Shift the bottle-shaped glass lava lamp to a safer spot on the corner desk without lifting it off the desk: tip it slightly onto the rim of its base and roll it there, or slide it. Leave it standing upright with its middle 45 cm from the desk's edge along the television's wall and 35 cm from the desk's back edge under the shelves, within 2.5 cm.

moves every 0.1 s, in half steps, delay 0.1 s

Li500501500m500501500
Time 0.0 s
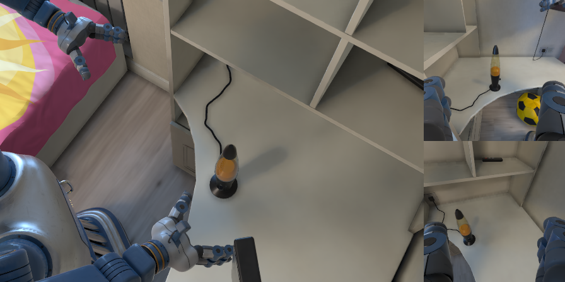C567 R510760315572544554560500420115t500428616i515570617m485570617e413692258 L444792433583519447447494415114t500572616i515429617m485429617e377716428

L505504495t500495500i500505500m500505500
L514514488500498500500
L528528475502496500500t500495500i500505500m500505500
L541542463502496502500t500496500i500504500m500504500
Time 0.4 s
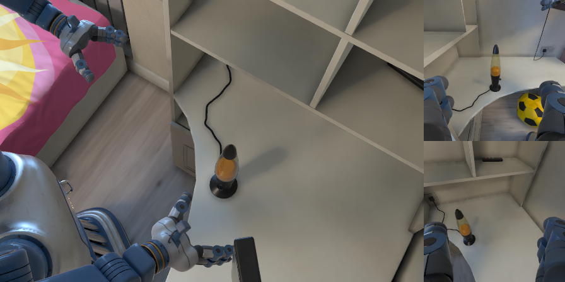C567 R510760315572544554560500420115t500428616i515570617m485570617e414692258 L447795430583519448448494415110t500567616i515434618m485434618e379717430

L553554455502494502500t500498500i500501500m500501500
L562562448504494503500t500493502i500505501m500505501
L564566444504494503500t500499500i500501500m500501500
L564568444504492503500t500495501i500504501m500504501
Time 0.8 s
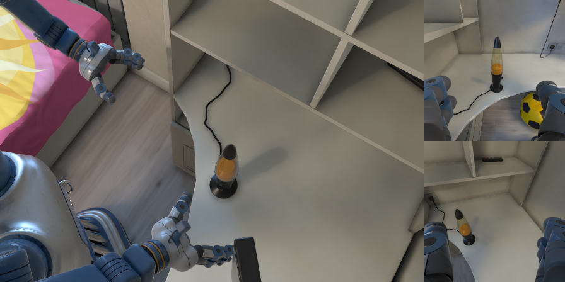C567 R510760315572544554560500420115t500428616i515570617m485570617e414692258 L459807420585521451451495413103t500563617i515437618m485437618e385723433

L566566444504492501500t500502499i500498499m500498499
L566566444504494501500t500499500i500501500m500501500
L566566446504492503500t500502499i500499499m500499499
L566566446504492503500
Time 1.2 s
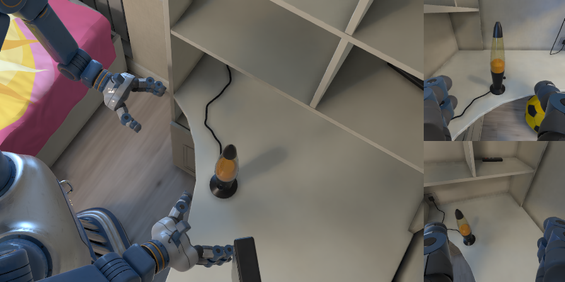C567 R510760315572544554560500420115t500428616i515570617m485570617e414692258 L475824406587523457457497410101t500563617i515438618m485438618e400739438

L566566446504492503500
L568566447504492503500
L567566449504492503500
L565564450504494503500
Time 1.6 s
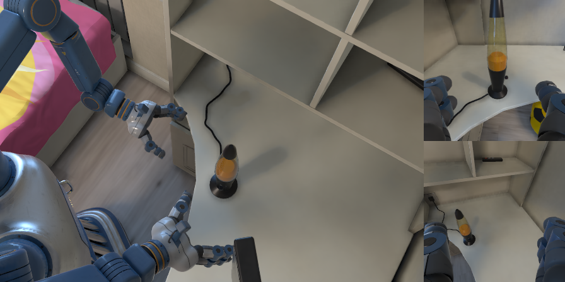C567 R510760315572544554560500420115t500428616i515570617m485570617e414692258 L488837396589525462461498408103t500564616i515438617m485438617e411751437

L560558456504494501500
L555550465504494501500
L544538476502494502500
L530524484
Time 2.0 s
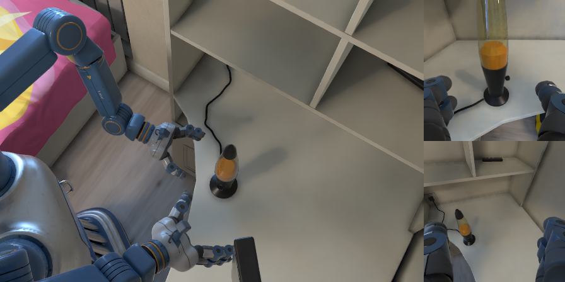C567 R510760315572544554560500420115t500428616i515570617m485570617e414692258 L501849387590527466464500407103t500564616i515438617m485438617e424765430

L515512492
hold
hold
hold
hold
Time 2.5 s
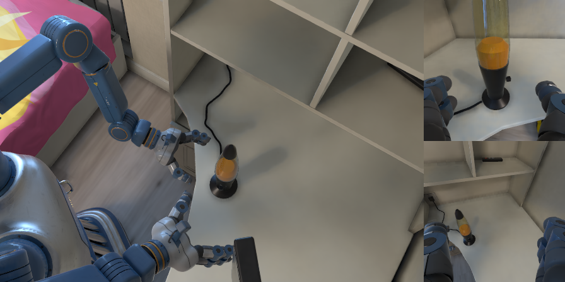C567 R510760315572544554560500420115t500428616i515570617m485570617e414692258 L504852385590528467466500406103t500564616i515438617m485438617e427769428

L517506494t500497500i500504500m500504500
L536514487t500495500i500505500m500505500
L553518479i500505500m500505500
L564520476t500496500i500505500m500505500
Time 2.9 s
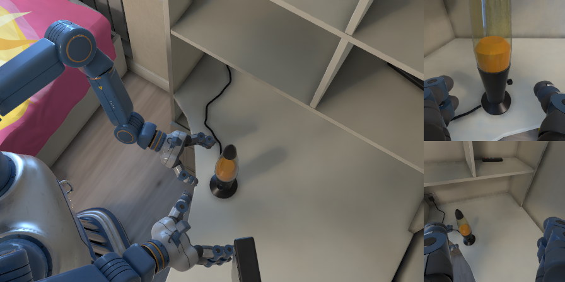C567 R510760315572544554560500420115t500428616i515570617m485570617e414692258 L510854383590528467465500406097t500561616i515441617m485441617e430771426

L566518475t500496500i500505500m500505500
L560512478t500496500i500505500m500505500
L545506484t500496500i500505500m500505500
L530504488t500496500i500505500m500505500
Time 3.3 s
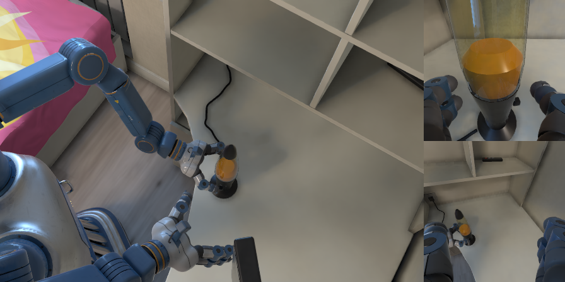C567 R510760315572544554560500420115t500428616i515570617m485570617e414692258 L523857378590528467465499406088t500557616i515446617m485446617e436778418

Lt500496500i500505500m500505500
L502500498t500496500i500505500m500505500
Lt500496500i500505500m500505500
Lt500495500i500505500m500505500
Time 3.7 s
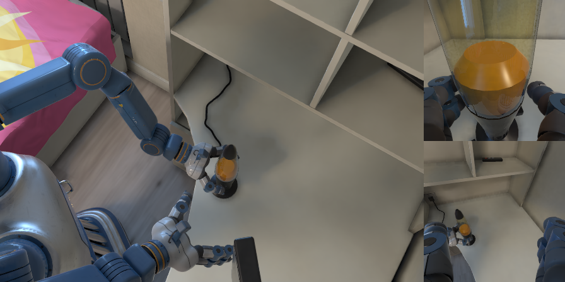C567 R510760315572544554560500420115t500428616i515570617m485570617e414692258 L526858377590528467466500406077t500552616i515452617m485452617e438779415

Li500505500m500505500
Lt500495500i500505500m500505500
Lt500495500i500505500m500505500
Lt500495500i500505500m500505500
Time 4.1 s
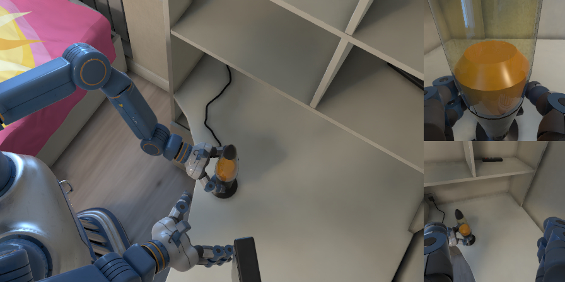C567 R510760315572544554560500420115t500428616i515570617m485570617e414692258 L526858377590528467466500406069t500548616i515456617m485456617e438779416

Lt500495500i500505500m500505500
Lt500495500i500505500m500505500
Lt500495500i500499500m500505500
Lt500500499i500499500m500505500
Lt500494498i500505499m500504499
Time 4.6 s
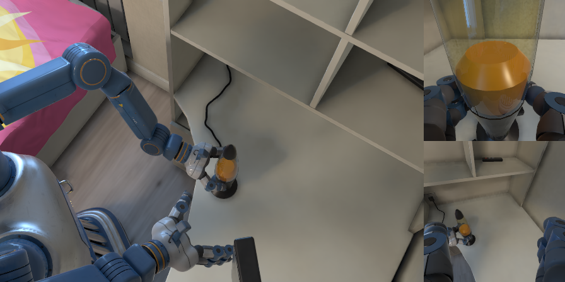C567 R510760315572544554560500420115t500428616i515570617m485570617e414692258 L526858377590528467466500406060t500543616i515459617m485461617e438779416

Lt500487497i500512498m500510498
Lt500480495i500516497m500514497
Lm500514496
Lt500481495i500515497m500515496
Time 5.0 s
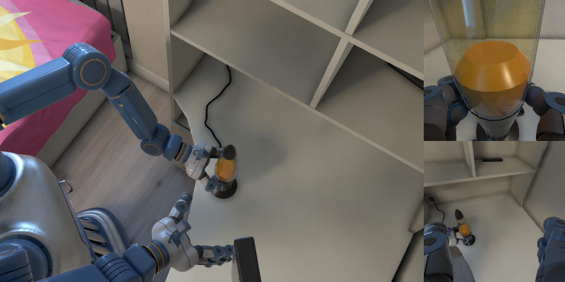C567 R510760315572544554560500420115t500428616i515570617m485570617e414692258 L526858377590528467466500406056t500541615i515461617m485462617e438779415

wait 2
L506500501500498500500
L516502502500494500500
L527502506500492500500
L539502507500490500500
L551502509500486500500
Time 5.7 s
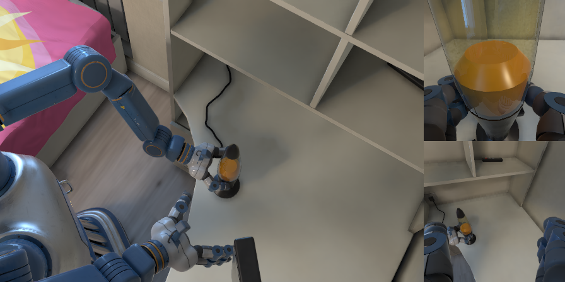C567 R510760315572544554560500420115t500428616i515570617m485570617e414692258 L529858378591528470469500405056t500541615i515461617m485462617e439780414

L557504510502484500500
R502500500 L561506512502482500500
L563508513502482500500
L563510513502482500500
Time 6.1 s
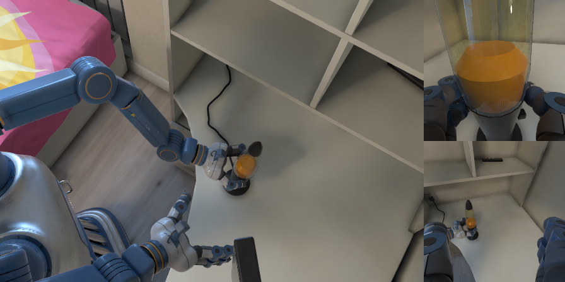C567 R510760315572544554560500420115t500428616i515570617m485570617e414692258 L541857380594527480480499402056t500541615i515461618m484463616e443783407

L563510511502482500500
L561510510502484500500
L557512510502484500500
L549512509500486500500
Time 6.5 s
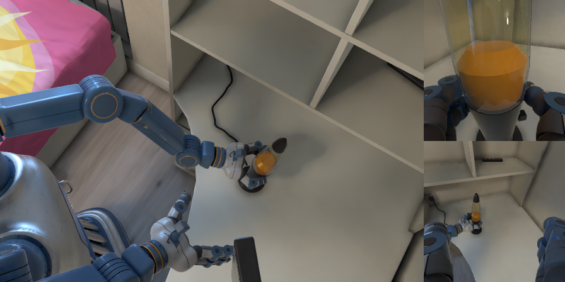C567 R510760315572544554560500420115t500428616i515570617m485570617e413692258 L555857382596528494494500400056t500541615i515461618m484463616e448791394

L540512505500488500500
L528510504502492500500
L518510502502496500500
hold
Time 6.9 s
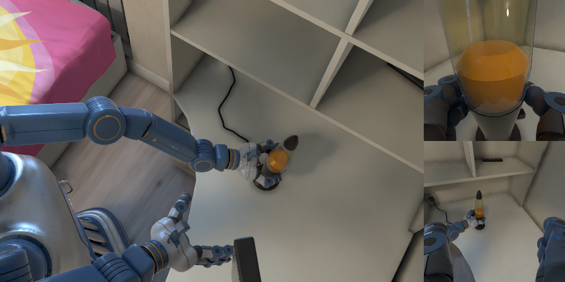C567 R510760315572544554560500420115t500428616i515570617m485570617e413692258 L563858384596528501501500400056t500541615i516461618m485463617e448798386

hold
L500502498
hold
L500502498500500500500
Lt500486497i499512497m500511498
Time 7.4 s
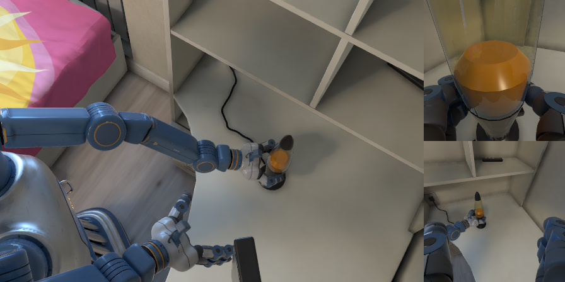C567 R510760315572544554560500420115t500428616i515570617m485570617e413692258 L564858384596528501502500400056t500541615i516461617m485462617e448799385

L500500498t500495499i500504499m500504499
Lt500501500i500499500m500499500
Lt500501500m500499500
Lt500502500i500499500m500499500
Lt500502500i500498500m500498500
L498500498t500506500i500494500m500494500
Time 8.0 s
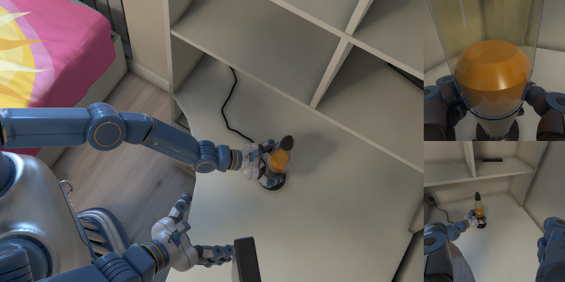C567 R510760315572544554560500420115t500428616i515570617m485570617e413692258 L564858384596528501502500400061t500543615i516459617m485460617e448799385

L490498499t500512500i499487500m500486500
L476496501t500516500i499482499m500483500
L456490500t500517501i499481500m500484500
L439486500t500519500i500482500m500481500e493442566
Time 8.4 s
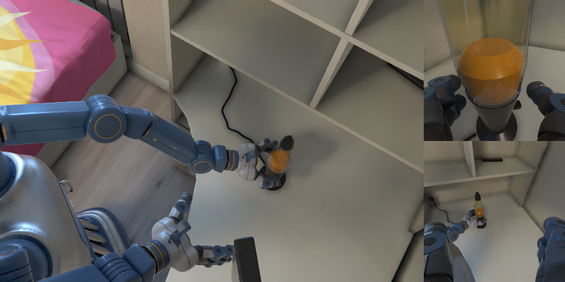C567 R510760315572544554560500420115t500428616i515570617m485570617e414692258 L558857384596528502502500400090t500557616i515444618m485446618e448791392

L432478499
L428472498t500509499i500494500m500491500
L429468501i500496499m500494499
L436466499
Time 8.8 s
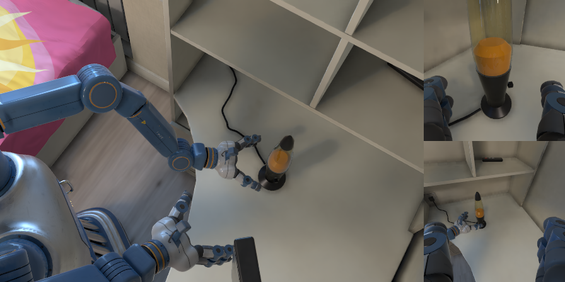C567 R510760315572544554560500420115t500428616i515570617m485570617e414692258 L544853383596528502502500400114t500571616i515432618m485432618e446781402

L452468500t500501500i500498500
L468476500
L484488500
hold
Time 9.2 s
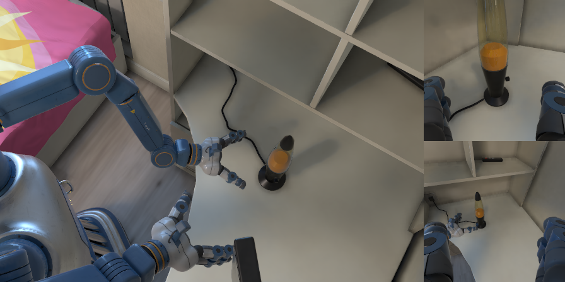C567 R510760315572544554560500420115t500428616i515570617m485570617e413692258 L535847383596528501502500400114t500572615i515429617m485429617e443770409

hold
hold
hold
hold
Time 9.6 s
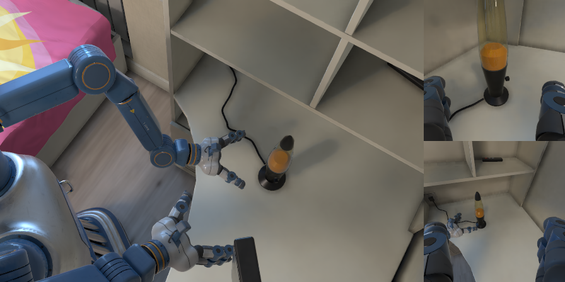C567 R510760315572544554560500420115t500428616i515570617m485570617e413692258 L535847383596528501502500400114t500572615i515430618m485429617e443770409

hold
hold
hold
hold
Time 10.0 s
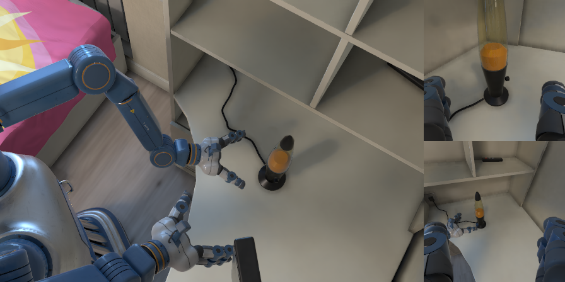C567 R510760315572544554560500420115t500428616i515570617m485570617e413692258 L535847383596528501502500400114t500572616i515430618m485429617e443770409

done
